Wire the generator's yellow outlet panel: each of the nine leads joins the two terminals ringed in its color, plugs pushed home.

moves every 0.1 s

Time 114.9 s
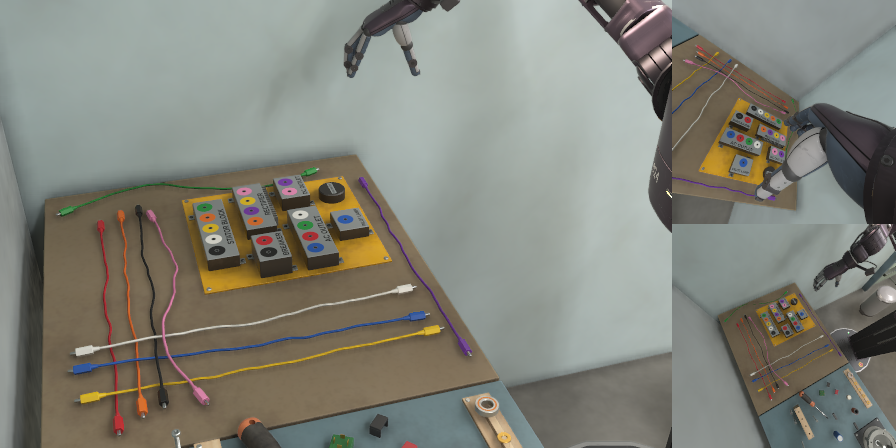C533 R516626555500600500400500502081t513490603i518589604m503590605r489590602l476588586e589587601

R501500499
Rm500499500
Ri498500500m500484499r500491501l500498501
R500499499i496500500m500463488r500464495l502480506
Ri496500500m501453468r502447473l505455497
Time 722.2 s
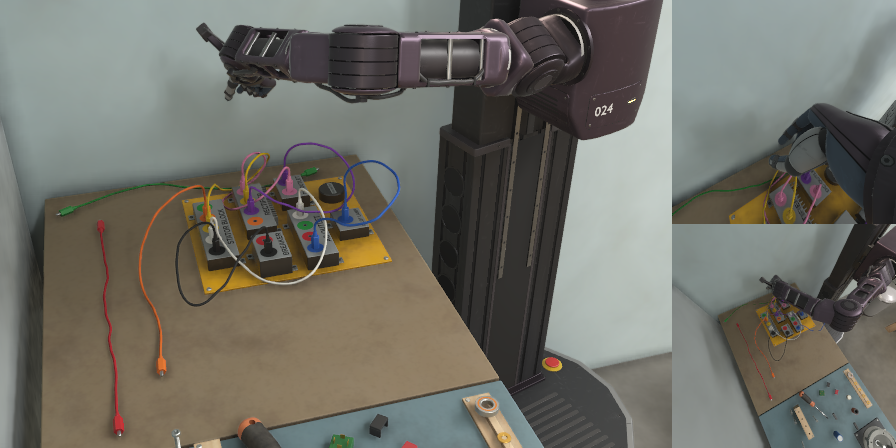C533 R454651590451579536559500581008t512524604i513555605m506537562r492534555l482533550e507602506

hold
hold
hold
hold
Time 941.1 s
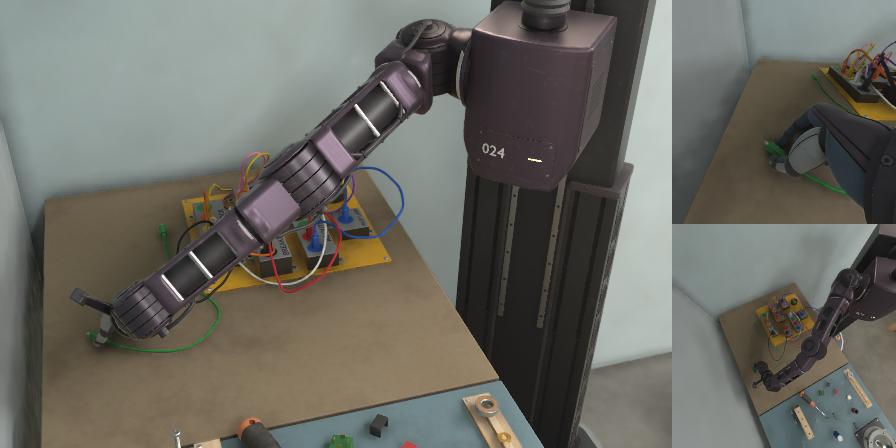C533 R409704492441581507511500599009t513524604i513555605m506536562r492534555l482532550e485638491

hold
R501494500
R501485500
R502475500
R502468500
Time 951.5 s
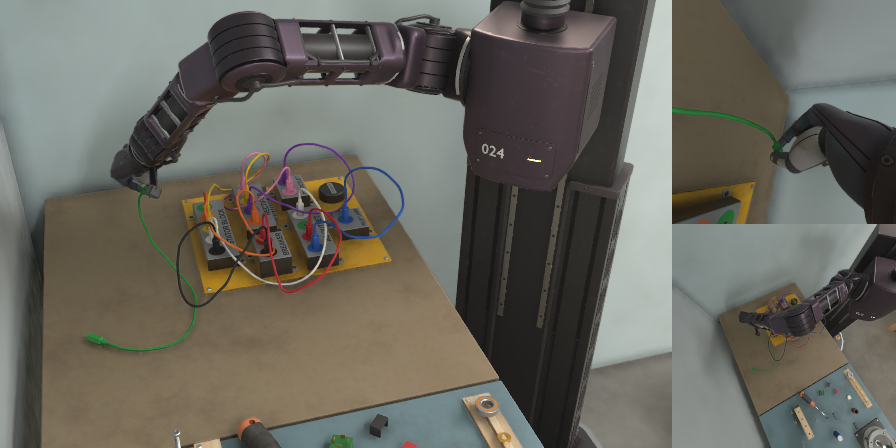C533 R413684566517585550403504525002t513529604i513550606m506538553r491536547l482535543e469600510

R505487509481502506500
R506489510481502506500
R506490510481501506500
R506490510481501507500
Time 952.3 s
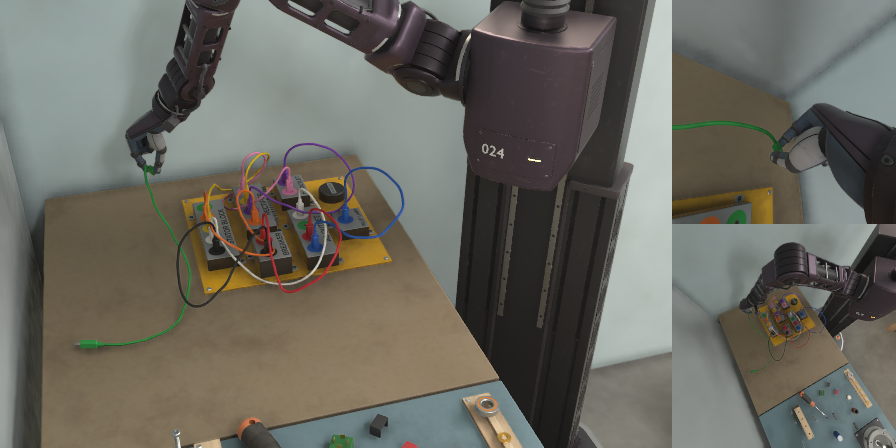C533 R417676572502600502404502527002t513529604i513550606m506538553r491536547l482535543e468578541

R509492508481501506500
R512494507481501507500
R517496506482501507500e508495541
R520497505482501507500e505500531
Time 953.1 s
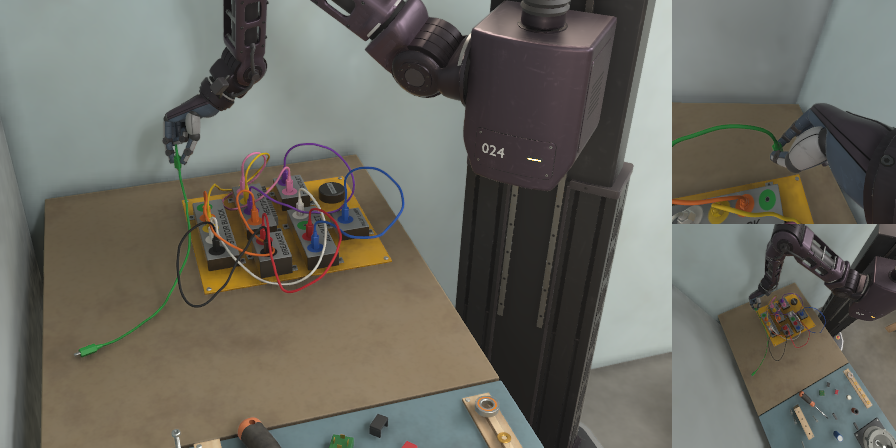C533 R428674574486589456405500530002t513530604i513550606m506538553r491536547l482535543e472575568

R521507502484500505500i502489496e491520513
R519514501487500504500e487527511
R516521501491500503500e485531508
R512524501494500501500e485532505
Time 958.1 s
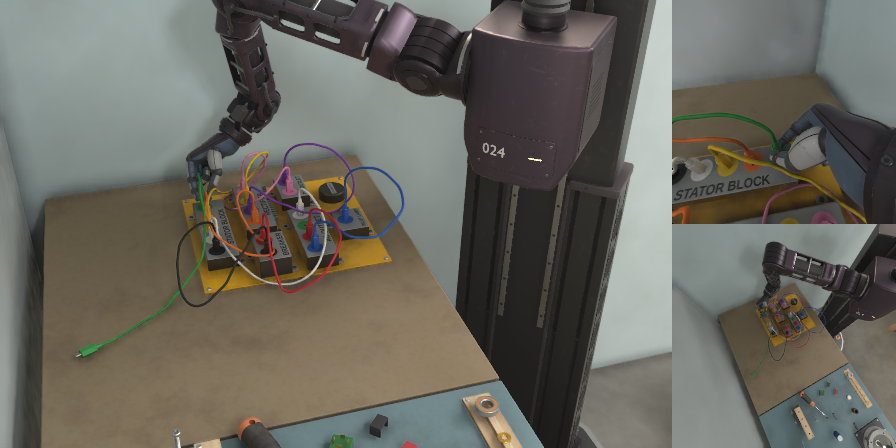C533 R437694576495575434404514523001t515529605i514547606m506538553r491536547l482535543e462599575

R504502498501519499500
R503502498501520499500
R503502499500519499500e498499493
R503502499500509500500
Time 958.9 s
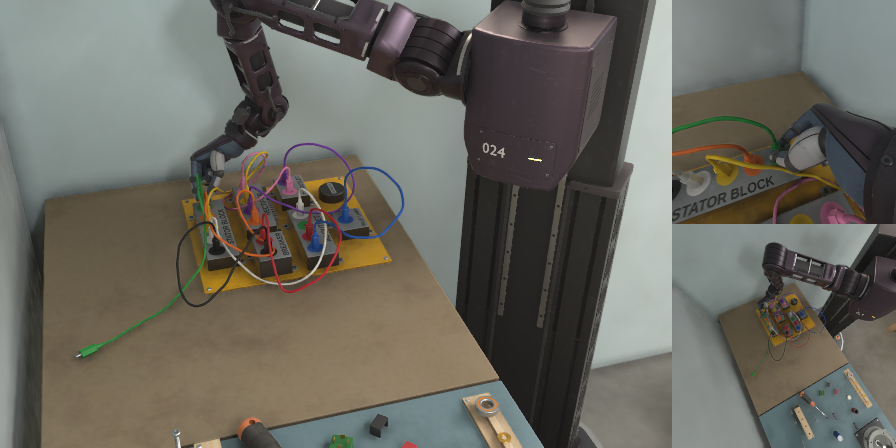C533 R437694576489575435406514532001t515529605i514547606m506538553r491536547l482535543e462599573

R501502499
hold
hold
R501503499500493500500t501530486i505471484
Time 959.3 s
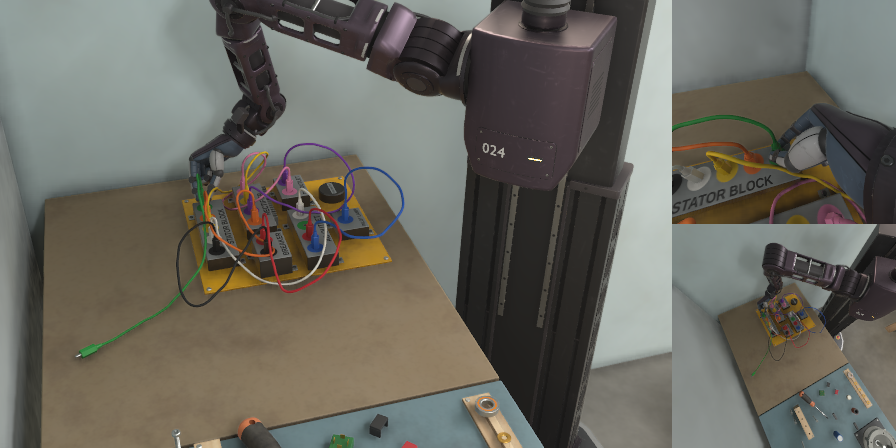C533 R437694575491576435405514530001t515529605i514547606m506538553r491536547l482535543e462599573

R500503499500486500500t502534482i507468480
R500504499500482500500i507467479
R500504499500484499500t502534481
R502504499500495499500
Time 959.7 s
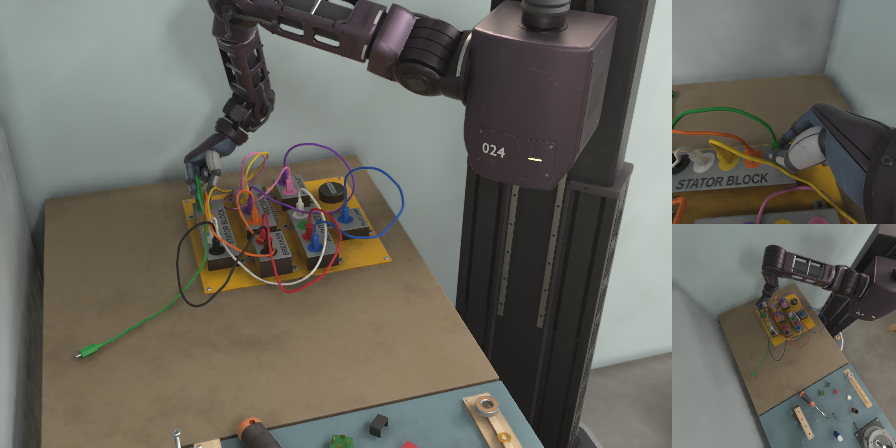C533 R437694575504575434401514510000t516530604i513548606m506538553r491536547l482535543e462601574

R504504499501508499500
R505503498501516500500
R505503498500519499500
R504504498500519499500
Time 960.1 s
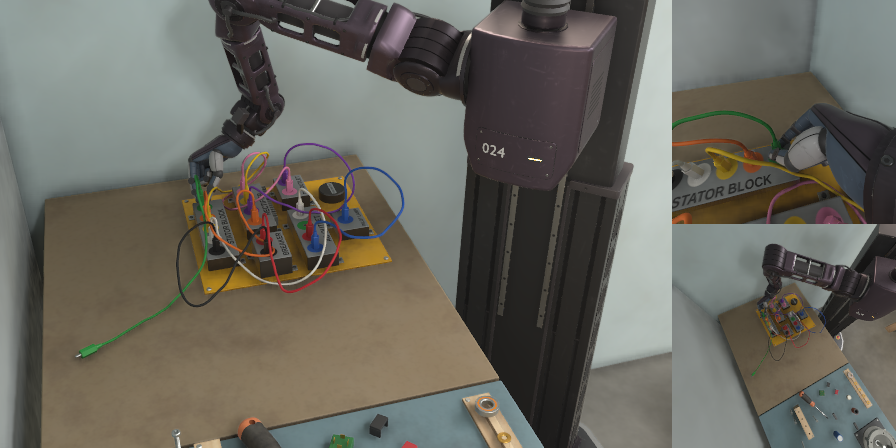C533 R437694575491575435405514529000t516530604i513548606m506538553r491536547l482535543e462600573

R504504498500519499500
R505503498500520499500
R504503497500517499500
R503504498500505499500
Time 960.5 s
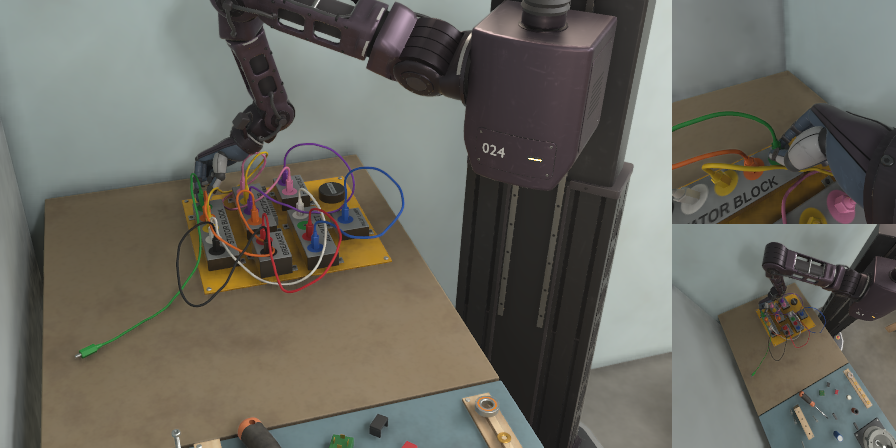C533 R437695575476575439414514550000t517530604i513548606m506538553r491536547l482535543e462598572

R501504498500491499500
R500504499500483499500
R500503498500482499500
R501503498501487499500
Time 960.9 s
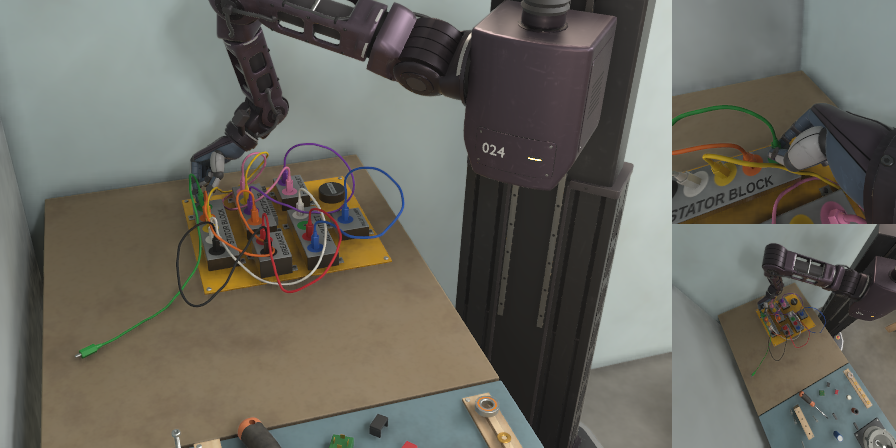C533 R437695576489575435406514533000t518530604i513548606m506538553r491536547l482535543e462599573

hold
hold
hold
R503504498500493499500
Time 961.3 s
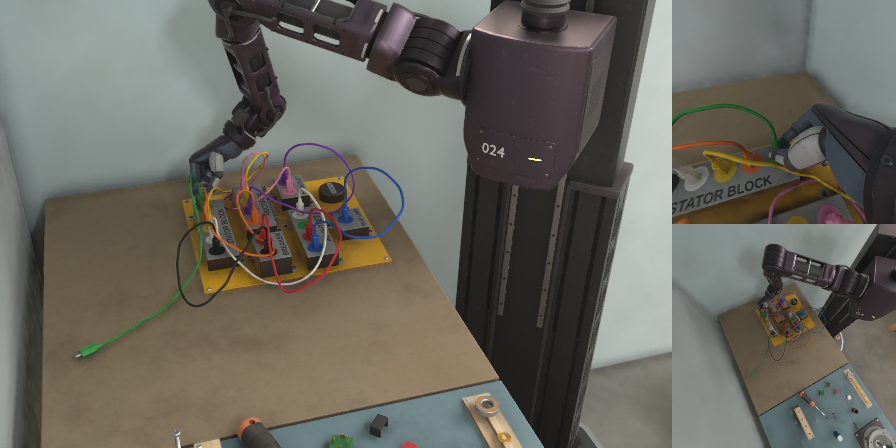C533 R437695576491576436405513530000t518530604i513548606m506538553r491536547l482535543e462600573

R503505498500486499500
R502506498500482499500
R503506498500483499500
R505506498500495499500
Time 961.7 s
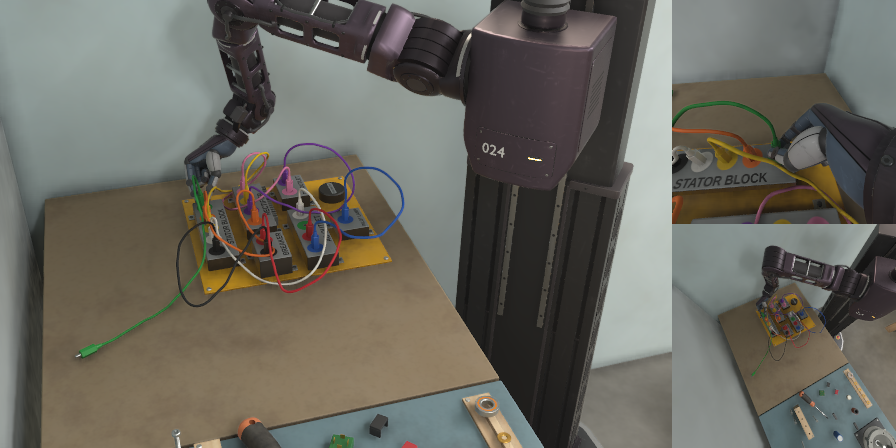C533 R437695576504576435401513509000t519531604i513548606m506538553r491536547l482535543e461602574

R506506497500508499500
R506505497500517499500
R507505497500518498500
R506506497500519498500
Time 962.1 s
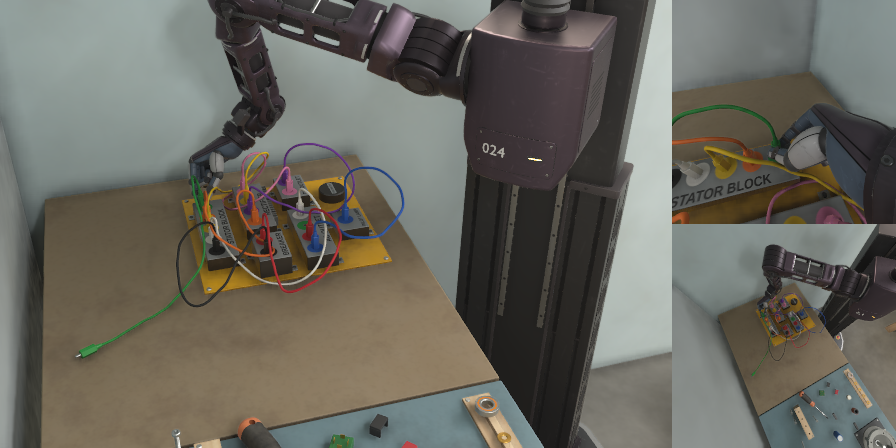C533 R437695576492575435404513526000t518531604i513548606m506538553r491536547l482535543e462601573

R506506496500519498500
R506506496500519499500
R505506496500517498500
R504505496500505498500
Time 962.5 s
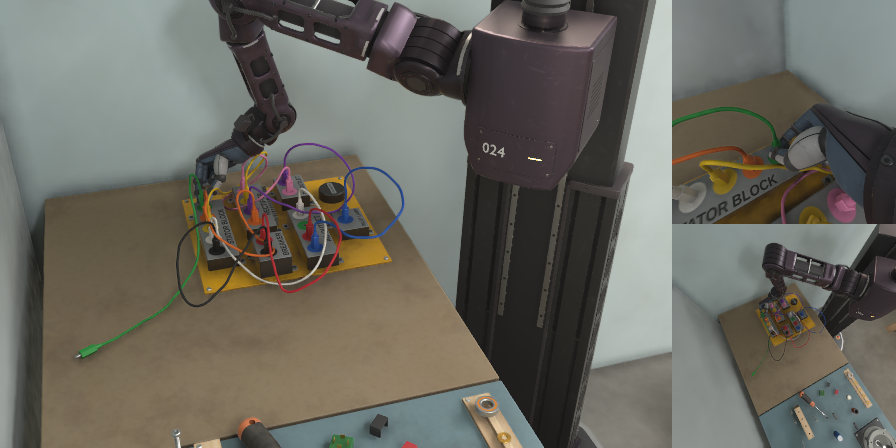C533 R438695576476575439415513550000t518531604i513548606m506538553r491536547l482535543e462599573

R502505497500491498500
R501505498500482499500
R501505497500481499500
R502504497500487499500
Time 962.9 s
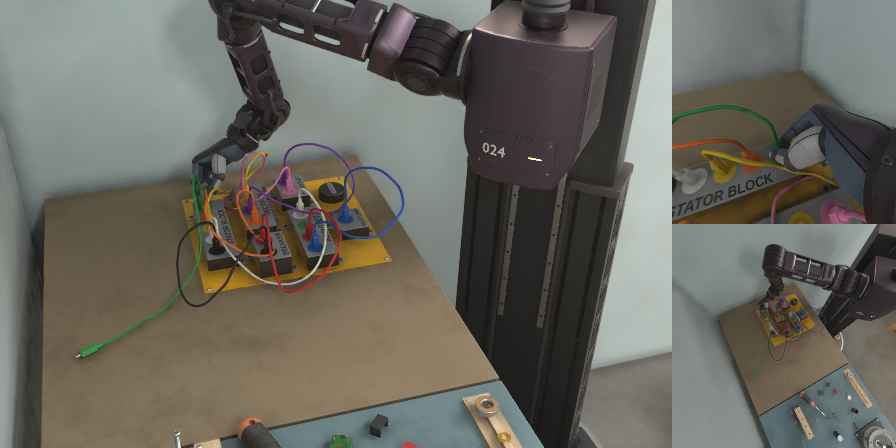C533 R437696576488575435406513532000t518531604i513548606m506538553r491536547l482535543e462600573

hold
hold
hold
R502505497500494498500
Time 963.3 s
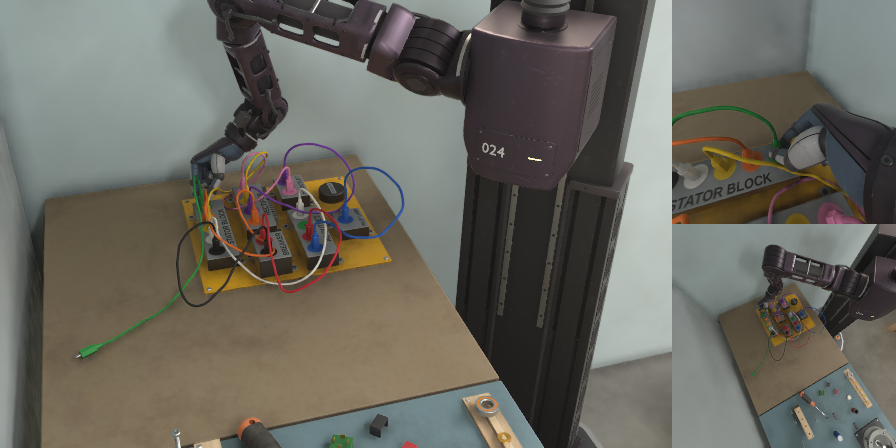C533 R437696576490575435405513530000t518531604i513548606m506538553r491536547l482535543e462601573

R502506497500488498500
R501506498501484499500
R501506498501486499500
R502506497500498499500e501503505
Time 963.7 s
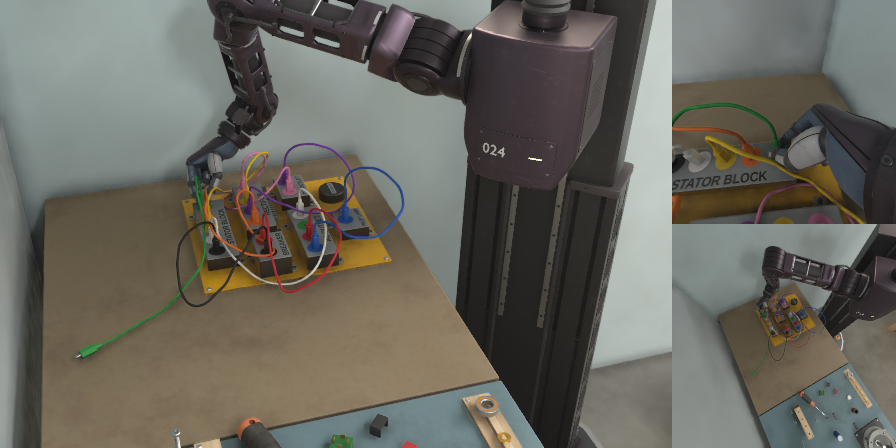C533 R437696576501576435402513513000t518531604i513548606m506538553r491536547l482535543e461602574

R504506497500510498500e502499505
R505506496500518498500
R505506496500521498500
R505506496500521499500
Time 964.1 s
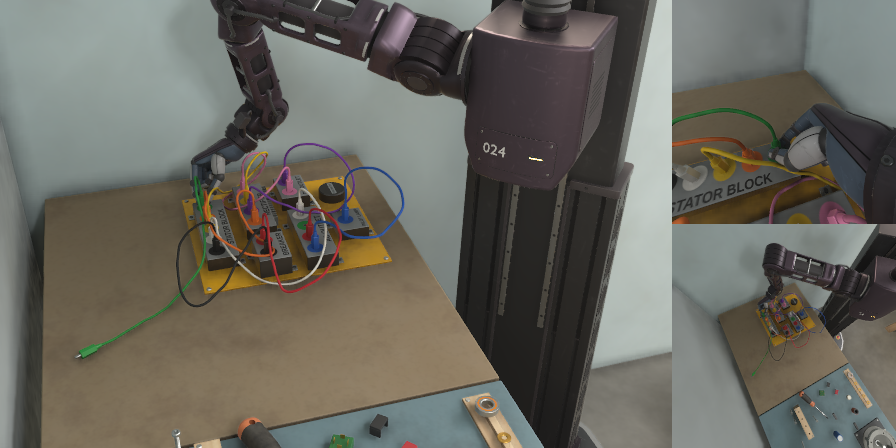C533 R437696576486575436407513535000t517531604i514548606m506538553r491536547l482535543e462600574

R505506496500519498500
R503506497500508498500
R502506498500495498500
R501506498501487499500
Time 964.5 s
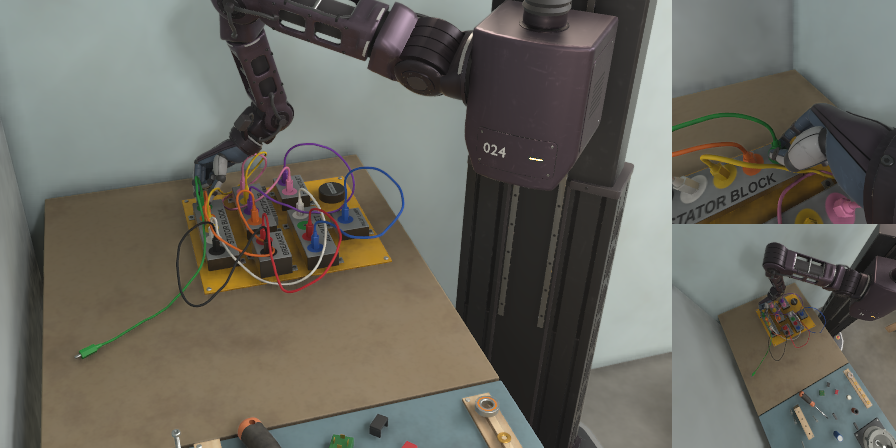C533 R438696575483575436409513540000t517531604i514548606m506538553r491536547l482535543e462600574

R501506498501486498500
R501506498500490498500
hold
hold
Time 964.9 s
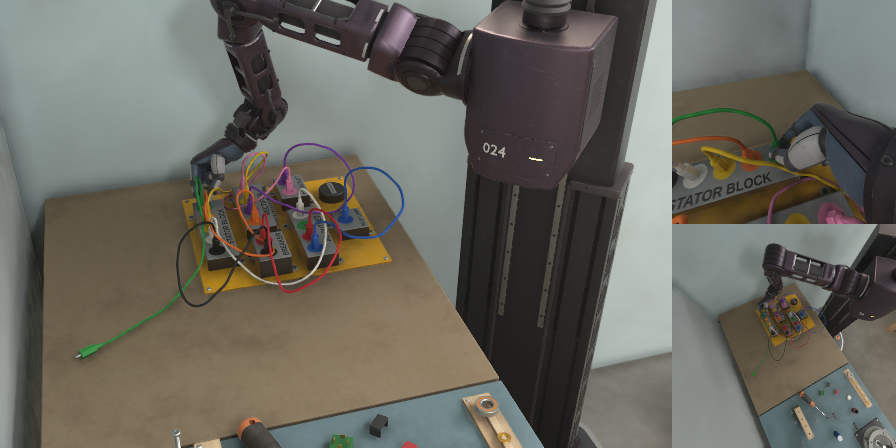C533 R437696576490575435405513530000t518530604i513548606m506538553r491536547l482535543e462601574

hold
R502505497t500530484i507469482m500500501r500500501
R502503497t497516493i503483492m500500502r500500503l501498502
R502502497t495499499i500501498m500499505r500498507l501498504
Rt495493501i499508500m500499505r500499505l501498506
R502500497t494492500i497509500m499500505
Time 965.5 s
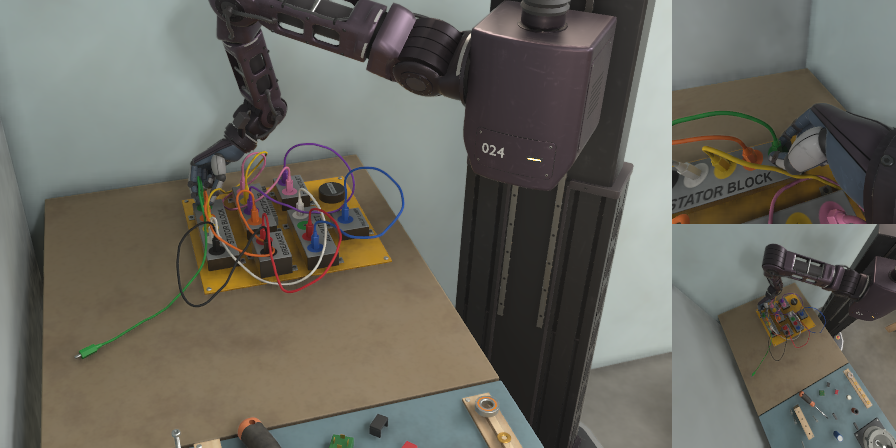C533 R438696575491576435406514530006t514526604i514553605m506537558r491535553l482532548e462600574

R502498498i498508500r500500502l500500503
R502494500500500501500t499497500i499503500
R502491502t501500500i500499500m500500502
R502487504501500501500r500500501
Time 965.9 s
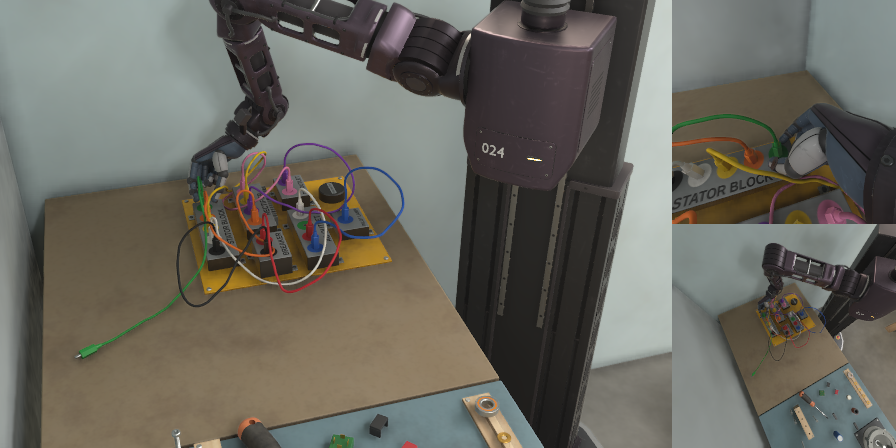C533 R438695575490576435406514530013t512522604i512557605m505537560r491535554l482533550e462599573

R503483505i500499500
R503476504501499501500m500500501r500499501
R503469502501498502500
R502459497502497502500m500499501
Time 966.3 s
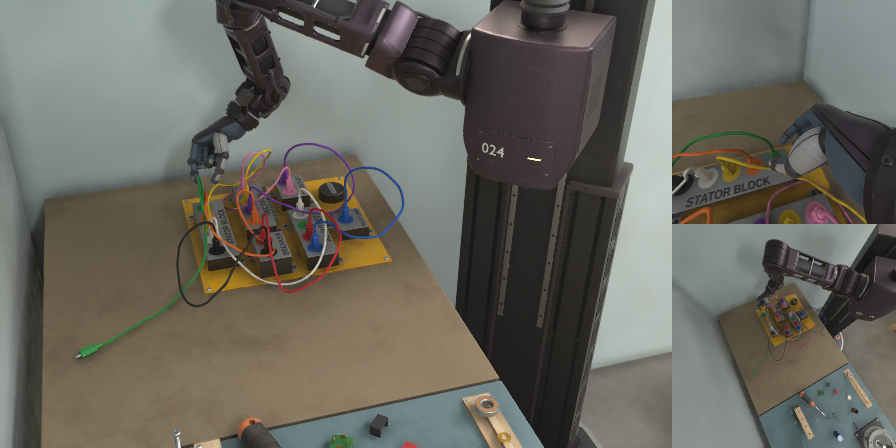C533 R439684577490576436405511529012t513522604i513556605m505537562r491534555l482533550e463593569

R501452492503497502500
R501450487504496502500e513461470
R501453482504494502500e518461474
R501463474505491501500e518465473
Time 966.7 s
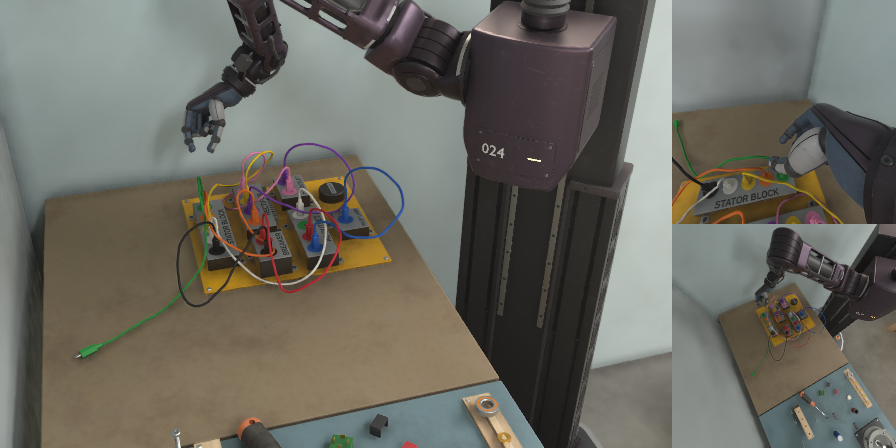C533 R439666572492580440403508523011t513522604i513556605m505536562r491534555l482533550e467579558

R500473466507488501500e516473467
R500484458510485501500e513481462
R500490454511484501500
R501492452511483501500
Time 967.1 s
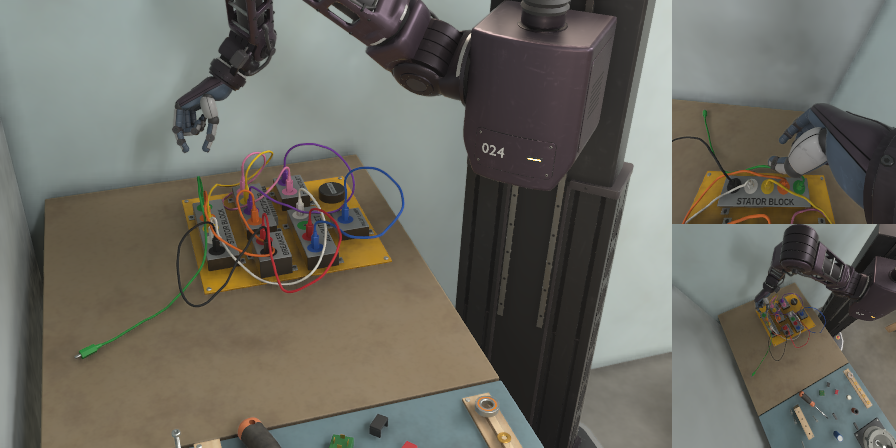C533 R439660557502587450400505505011t513522604i513556605m505536562r491534555l482533550e473570544

R502492452510483502500
R502492452510483503500
R502493454510484504500
R501493456509485504500e520496465
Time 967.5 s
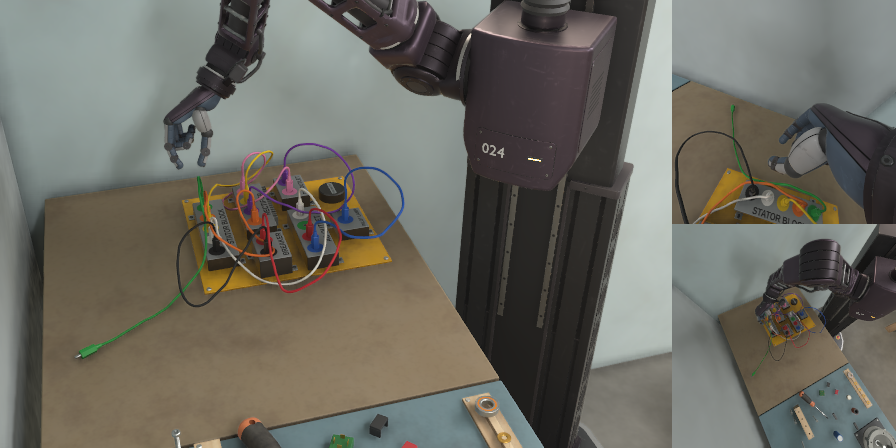C533 R440657539508593464401502483011t513522604i513556605m505536562r491534555l482533550e480567527

R502494462508486503500
R501495472505490503500
R502497483503494502500
R501499493501497501500
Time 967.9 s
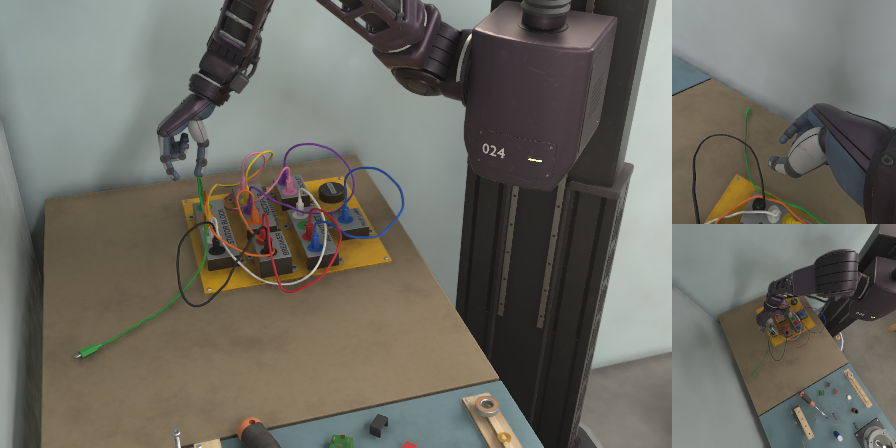C533 R440656530509595472404500471011t513522604i513556605m505536562r491534555l482533550e486566517

R501499498
hold
hold
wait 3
R502499501
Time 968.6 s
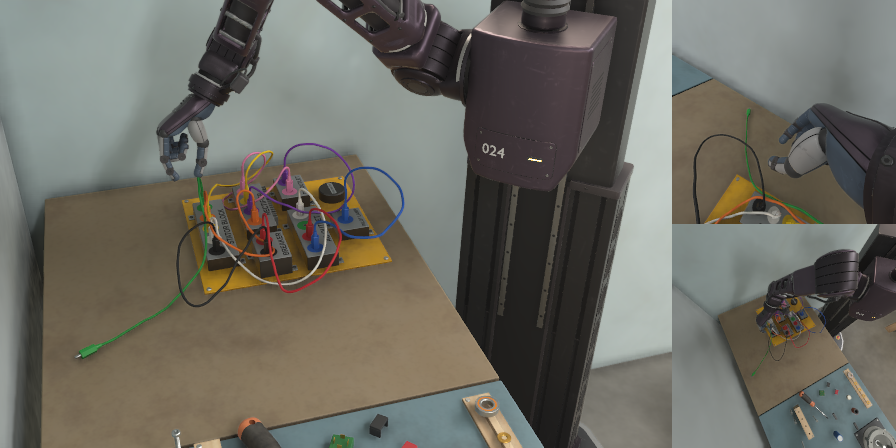C533 R440656529509595472404500471011t513522604i513556605m505536562r491534555l482533550e486566517

hold
hold
hold
R501497499
R501494499
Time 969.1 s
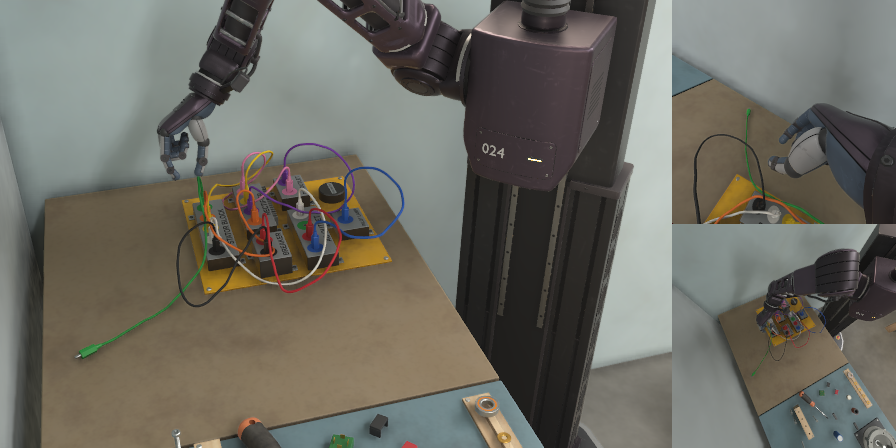C533 R440655530509595471404500471011t513522604i513556605m505536562r491534555l482533550e487566517

R501490500
R501487500
R501488500
R501491500
